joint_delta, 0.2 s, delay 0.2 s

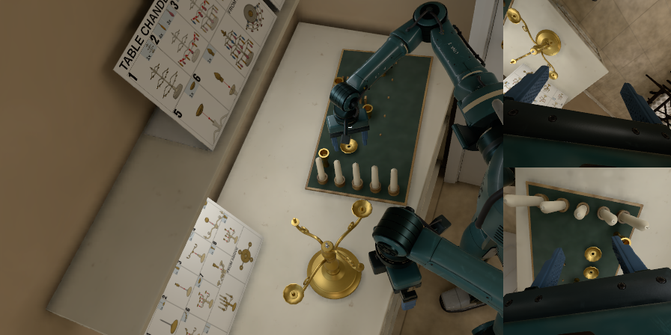R joints 92 91 -101 117 -90 79 -58, 342 -407 193, 1 9 -100, 99 -10 0, 73. L joints 153 21 -121 78 -34 102 -133, 398 122 582, 0 0 -100, 0 100 0, 110. Torso joints 495. Base. Camera 525 443 1626, 7 -52 -85, -95 22 -21

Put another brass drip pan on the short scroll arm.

R415519451388444388387500 B500500500
